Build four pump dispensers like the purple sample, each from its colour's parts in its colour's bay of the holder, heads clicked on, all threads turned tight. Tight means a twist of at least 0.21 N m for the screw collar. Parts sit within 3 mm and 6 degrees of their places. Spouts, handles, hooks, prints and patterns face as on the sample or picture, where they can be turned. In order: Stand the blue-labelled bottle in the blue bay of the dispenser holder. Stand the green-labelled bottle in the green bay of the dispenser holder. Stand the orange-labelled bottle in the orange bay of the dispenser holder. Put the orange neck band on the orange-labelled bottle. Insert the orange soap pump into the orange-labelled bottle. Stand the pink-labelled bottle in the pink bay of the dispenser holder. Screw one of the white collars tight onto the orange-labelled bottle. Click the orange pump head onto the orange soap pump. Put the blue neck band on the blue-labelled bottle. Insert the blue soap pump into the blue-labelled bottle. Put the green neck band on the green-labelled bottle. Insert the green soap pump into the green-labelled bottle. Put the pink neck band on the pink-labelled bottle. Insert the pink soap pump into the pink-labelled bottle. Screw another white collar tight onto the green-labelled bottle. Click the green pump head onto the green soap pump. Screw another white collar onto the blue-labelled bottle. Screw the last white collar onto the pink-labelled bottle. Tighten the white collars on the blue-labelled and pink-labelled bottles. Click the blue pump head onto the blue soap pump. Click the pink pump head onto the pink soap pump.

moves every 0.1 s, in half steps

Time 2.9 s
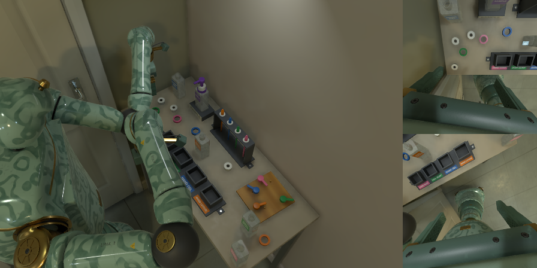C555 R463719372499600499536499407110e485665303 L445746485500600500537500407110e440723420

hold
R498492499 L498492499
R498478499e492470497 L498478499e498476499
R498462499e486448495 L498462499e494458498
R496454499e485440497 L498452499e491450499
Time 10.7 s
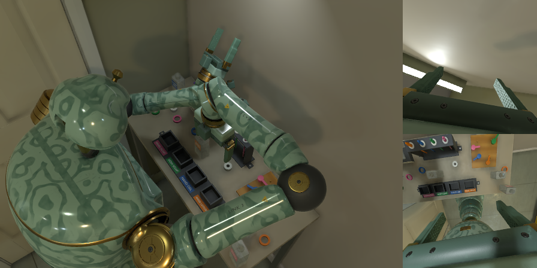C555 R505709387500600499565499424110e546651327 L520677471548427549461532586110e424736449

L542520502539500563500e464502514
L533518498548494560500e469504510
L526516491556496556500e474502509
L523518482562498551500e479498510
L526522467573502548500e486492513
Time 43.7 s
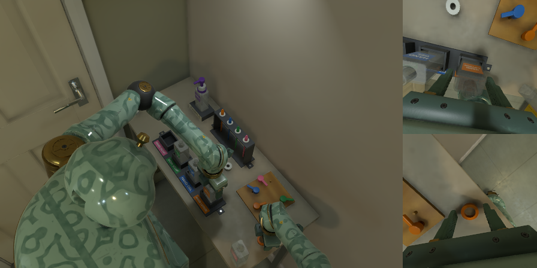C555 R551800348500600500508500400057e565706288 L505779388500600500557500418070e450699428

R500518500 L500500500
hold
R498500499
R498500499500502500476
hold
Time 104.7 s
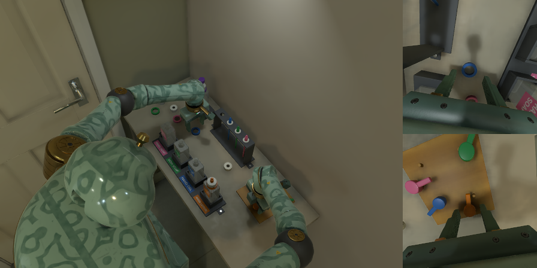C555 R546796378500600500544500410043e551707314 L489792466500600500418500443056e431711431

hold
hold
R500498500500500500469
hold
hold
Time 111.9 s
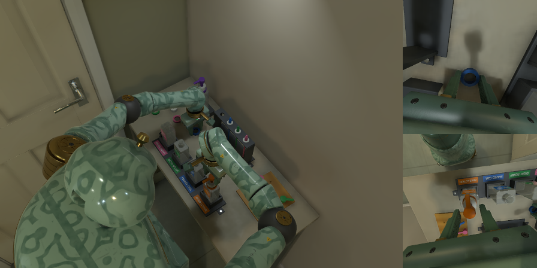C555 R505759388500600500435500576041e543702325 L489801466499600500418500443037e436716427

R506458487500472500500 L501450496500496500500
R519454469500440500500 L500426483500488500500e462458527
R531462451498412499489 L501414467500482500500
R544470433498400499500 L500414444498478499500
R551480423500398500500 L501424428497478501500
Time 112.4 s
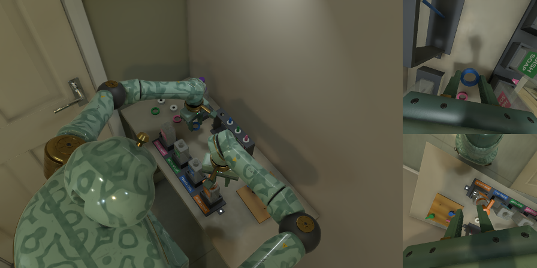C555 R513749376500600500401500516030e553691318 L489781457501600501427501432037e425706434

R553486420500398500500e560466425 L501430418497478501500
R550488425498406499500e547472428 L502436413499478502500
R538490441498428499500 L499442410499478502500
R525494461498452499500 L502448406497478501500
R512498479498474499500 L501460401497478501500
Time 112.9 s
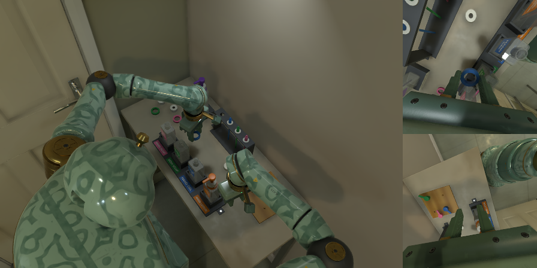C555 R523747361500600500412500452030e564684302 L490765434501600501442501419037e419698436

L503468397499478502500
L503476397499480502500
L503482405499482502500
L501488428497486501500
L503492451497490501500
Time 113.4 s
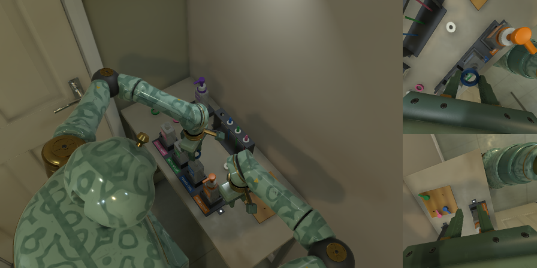C555 R523747361500600500413500450030e564684301 L491760412500600501455501411037e424695437

L501498474499494502500
L500500490500498500500
hold
hold
L500514500
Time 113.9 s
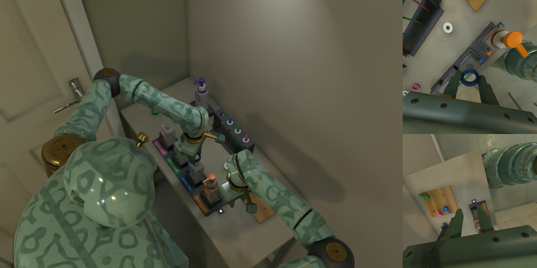C555 R523747361500600500413500450030e564684301 L491760409500600500457500410037e425694436

L500530500
L500534500
L500530500
L500530500
L500528500
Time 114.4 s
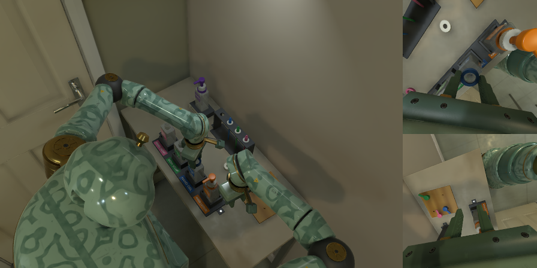C555 R523747361500600500413500450030e564684301 L491769409500600500457500410037e425699435

L500520500
L500512500
L499506497
hold
hold
hold
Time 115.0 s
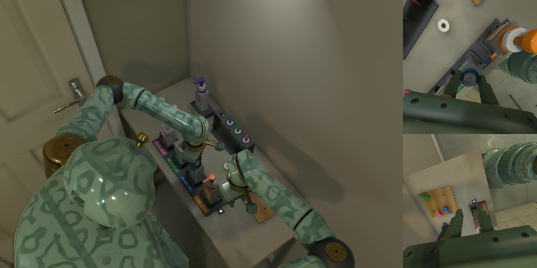C555 R523747361500600500413500450030e564684301 L491772409500600500457500410037e426701435

R498482499 L500500500500500500518
R498460499 L500498500
R500436500 L502482501500494500500
R498420499 L504462505500488500500
R498416499 L513446514500480500500
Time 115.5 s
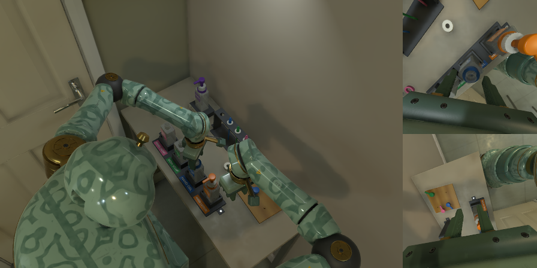C555 R523732361500600500413501450030e564676301 L492766410500600500463500407055e426699436

R498424499 L523438523500472500500
R500442500 L534438531500466500500
R500462500 L541442538500464500500
R499482497 L545446544500464500500
L547446545500464500500
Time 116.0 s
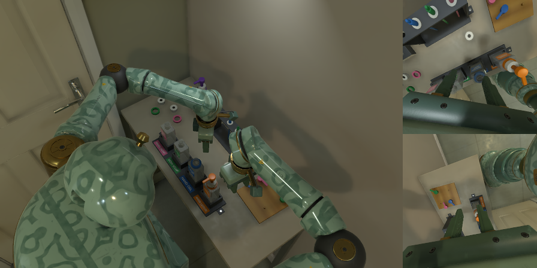C555 R523721361500600500413500450030e563668300 L501752419500600500490500400055e431689436

L547448545500466500500
L547448545500466500500
L544450542500466500500
L541452538501468498500
L533462530503476499500
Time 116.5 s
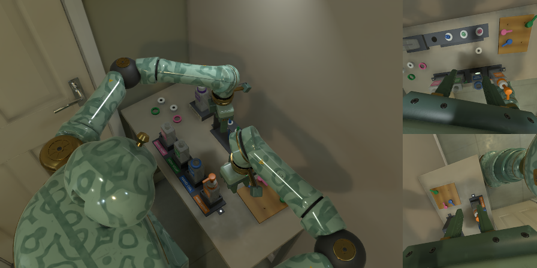C555 R523721361500600500413500451030e563668300 L514738431500600499524499403055e441681434

L521476519503486499500
L509488508500494500500
hold
hold
L500500500501500498500
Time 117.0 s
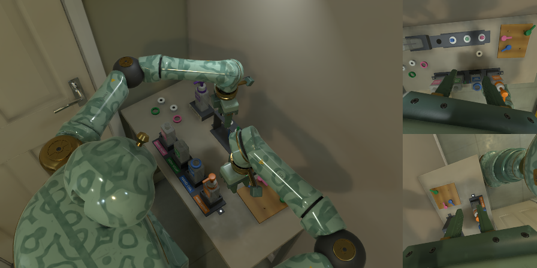C555 R523721361500600500413500450030e563668300 L516736433500600500528500404055e444679433

hold
hold
R500500500 L498500499
R500512500e501504498 L498510499e503512502
R500528500501500503500e503510499 L500528500e504528505
R500540500e503518502 L500542500e504542508
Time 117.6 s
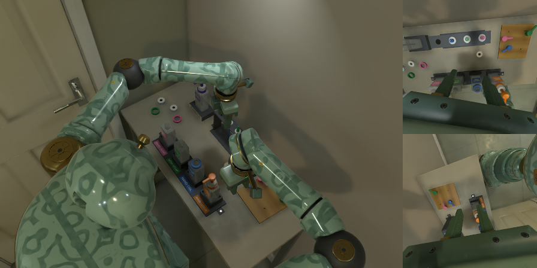C555 R523724361500600500413500451030e564669300 L516739433500600500528500404055e444682433

R500542500e502520504 L500544500e502546508
R498534499e502516504 L500534500e500540507
R497520498e501508503 L497518498e500526507
R497506498501500498500e498500503
R498498499e496492502
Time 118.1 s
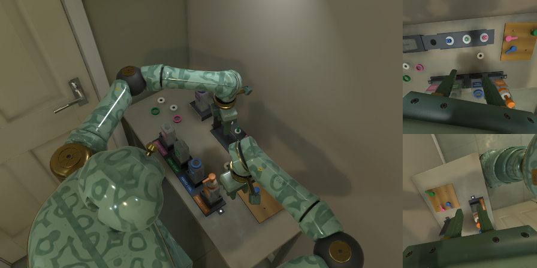C555 R523732361500600500413500451030e564672301 L516747433500600500528500404055e443690435

Re499494497
Re500502500 L498502499e503502499
hold
B501503503
B505511513
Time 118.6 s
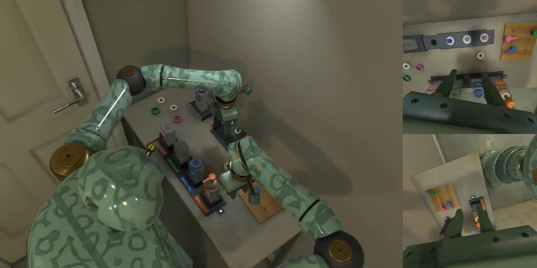C555 R523731361500600500413500451030e564671301 L516746433500600500528500404055e443690435

B510523527
B514534541
B517542551
B519547556
B519548556
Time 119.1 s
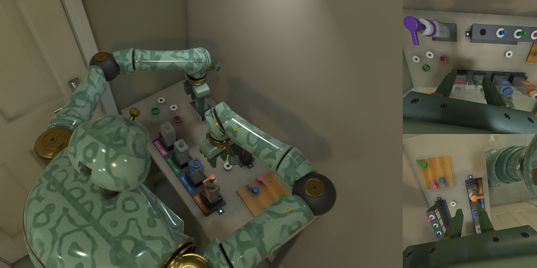C555 R510732387500600500420500439030e557671337 L492747458500600500541500409055e417690452

B518546554
B515539547
B512530536
B508519523
hold
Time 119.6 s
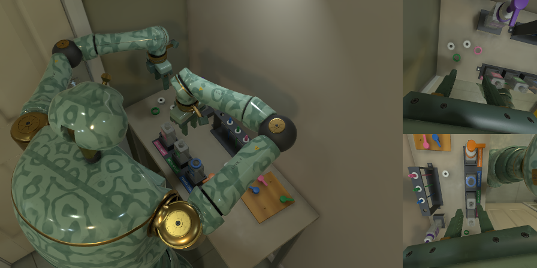C555 R486732419500600500432500426030e543671373 L457747485501600500556499417055e388690464

hold
hold
hold
hold
hold
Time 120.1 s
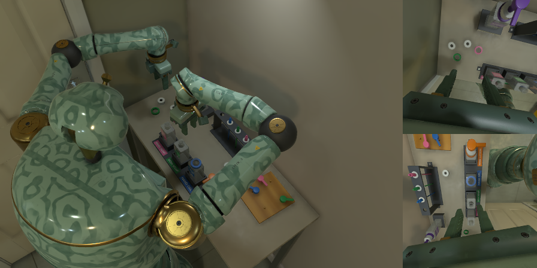C555 R486732418500600500432500426030e543671373 L457747485500600500556500417055e388690464

hold
R516510511500494500500 L494516501
R533522530500486500500 L488538506
R552534551500478500500 L481562514
R565540560500472500500 L477578516
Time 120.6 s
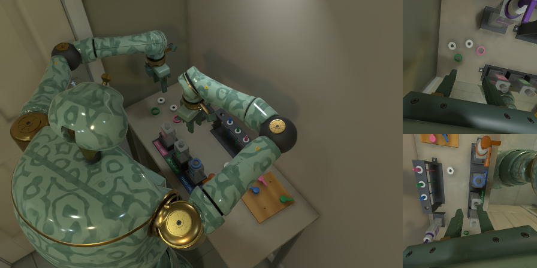C555 R493736424500600500439500420030e544673373 L455754486500600500556500417055e386695464

R572546565501468498500 L473588515
R573546567501468498500 L473590515
R573546567501468498500 L474588516
R574546566501468498500 L474588516500498500500
R570544563501470498500 L475584515
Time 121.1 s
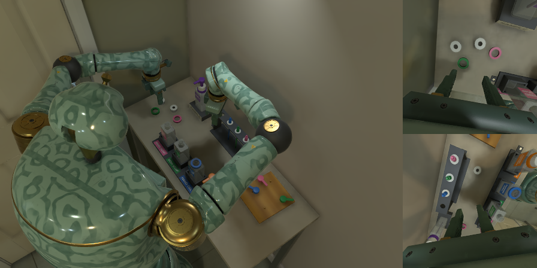C555 R512748442500600499465499406030e542680377 L448778491500600500557500418055e383708463

R565542560501472498500 L476576513
R550532547503478499500 L483556510
R533520533503486499500 L488534506
R516510516501492498500 L493516503
hold
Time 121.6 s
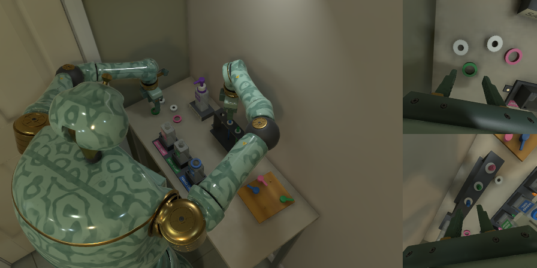C555 R524756453500600500482500402030e537686383 L444792493500600500557500418055e383715461

hold
hold
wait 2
L500498500
L500496500
hold
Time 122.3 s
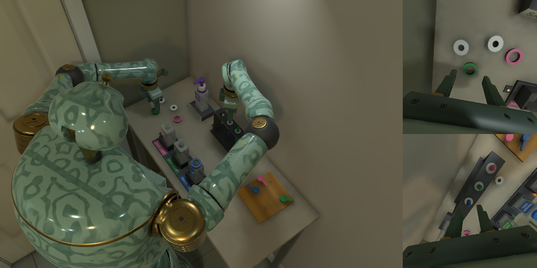C555 R523756453500600500482500402030e537686383 L444791493500600500557500418055e383715461

hold
hold
R502520501
R503540502
R502550501
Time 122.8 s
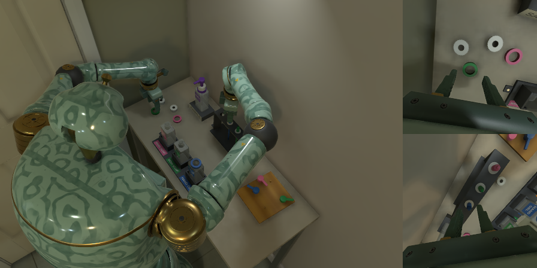C555 R524762453500600500482500402030e536689384 L444791493500600500557500418055e383715461

R500546500
R500534500
R500520500
hold
hold
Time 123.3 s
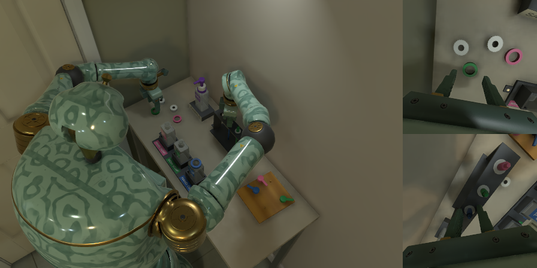C555 R524768453500600500482500402030e535694384 L444791493500600500557500418055e383715461

hold
R498498499500500500477
hold
hold
R501500498
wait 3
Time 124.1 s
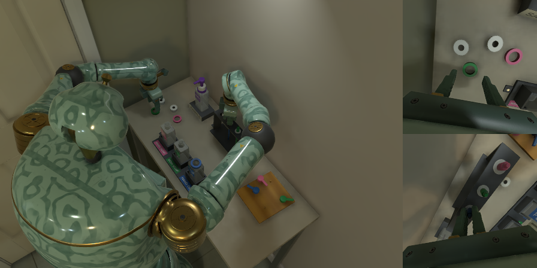C555 R524768453500600500482500402011e535694384 L444791493500600500557500418055e383715461

R500474500
R498446499
R498414499
R499396497
R499386497
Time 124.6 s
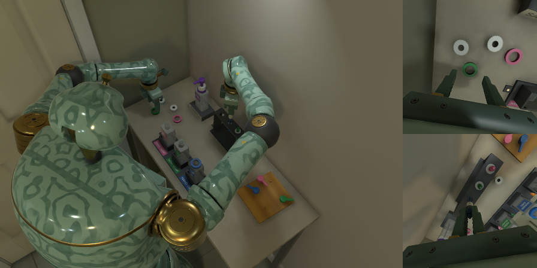C555 R524749453500600500482500402011e537684383 L444791493500600500557500418055e383715461

R498386496
R487398484
R474414467
R458446442
R442474418
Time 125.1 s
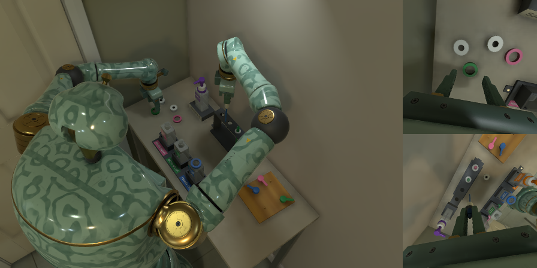C555 R519728447501600500482500402011e539669377 L444791493500600500557500418055e383715461

R435490408499500502500
R433494407
R433496407
R431498406e524500468
R435504408
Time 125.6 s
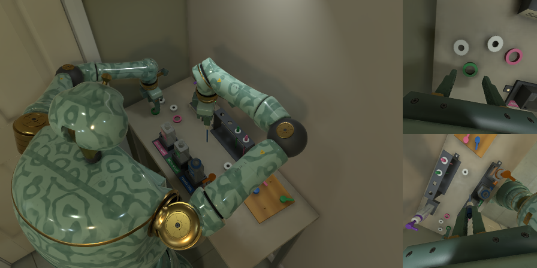C555 R500726420500600501482501402011e547666366 L444791493500600500557500418055e383715461

R440510417
R454516436499500502500
R470520460
R485514480
R495504494
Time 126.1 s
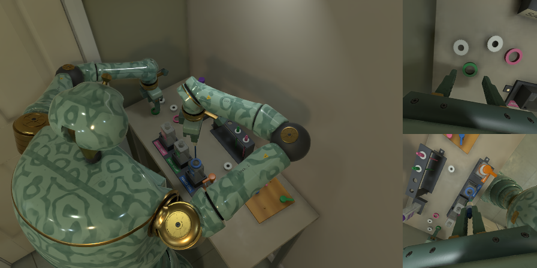C555 R491730408500600500482500402011e549667364 L444791493500600500557500418055e383715461

hold
R498500499
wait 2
R500522500
R503548499
R503572499
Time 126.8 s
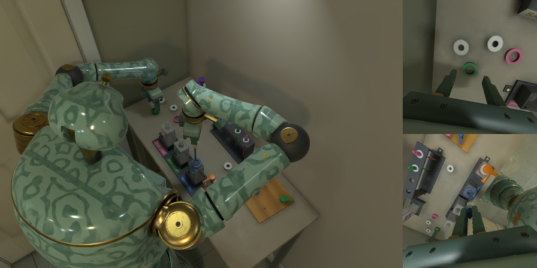C555 R491735408500600500482500402011e549670365 L444791493500600500557500418055e383714461

R502584501
R500594500
R500592500
R500580500
R500560500
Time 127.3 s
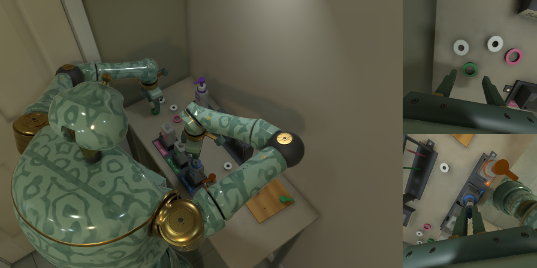C555 R492758408500600500482500402011e550684369 L444791493500600500557500418055e383714461

R499542497
R499528497
R498518499
R500508500
R500502500
